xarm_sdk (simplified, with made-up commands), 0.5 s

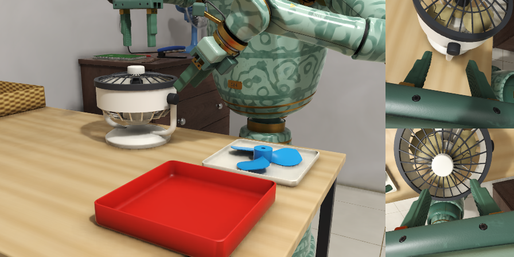R 480 14 985, -1 0 -100, 34 -94 0, 62. L 456 169 903, 25 -67 -70, -94 -35 0, 55. Base. Camera 969 819 1031, -61 -75 -27, -78 63 0
right.set_servo_cartesian([480.2, 14.5, 985.0, -179.8, 0.5, 20.0])
right.set_gripper_position(479)
left.set_servo_cartesian([456.1, 169.5, 903.2, 180.0, -45.2, -69.7])
left.set_gripper_position(425)
base.move(0.0, 0.0, 0.0)

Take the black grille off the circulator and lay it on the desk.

right.set_servo_cartesian([503.4, 26.9, 985.2, -179.8, 0.1, 20.0])
left.set_servo_cartesian([455.2, 169.1, 903.0, 180.3, -45.4, -69.7])
base.move(-0.1, 0.1, 0.0)
